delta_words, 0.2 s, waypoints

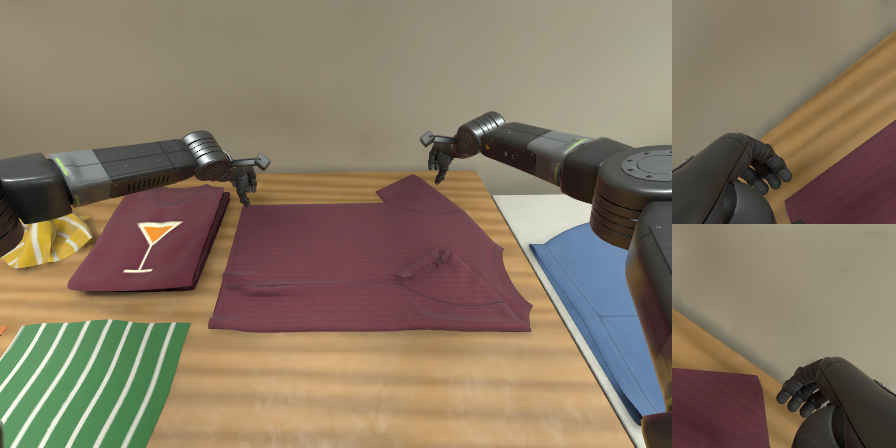R 285 491 628, 0 100 5, 1 -5 100, 45, tips 15 17 125, 21 77 125, 4 77 125, -12 77 122, -28 79 109. L -231 496 539, 0 100 0, 0 0 -100, 40, tips 15 -19 124, 21 -74 125, 4 -75 125, -12 -75 121, -28 -77 110. Base. Head 0 46. Camera 1372, 0 75 66, 100 0 0

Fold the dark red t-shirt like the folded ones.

R left 5 down 9 away 2 cw 1t500499500i500501500m500500500r500500500l500500500 L left 2 down 9t500501500m499500500l500500500
